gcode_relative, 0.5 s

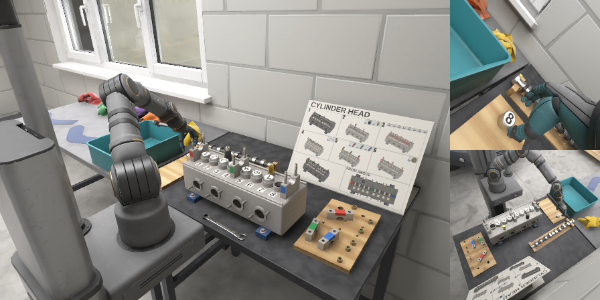R 512 333 861, 0 -1 -100, 100 9 0, 50, tips 12 8 105, 20 70 105, 6 70 105. Base. Camera -276 -609 1433, 66 61 -44, 66 -75 -5

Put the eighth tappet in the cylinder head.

G91 G1 X-0.8 Y-0.8 Z-3.0 A0.0 B0.0 C0.0 S49.6
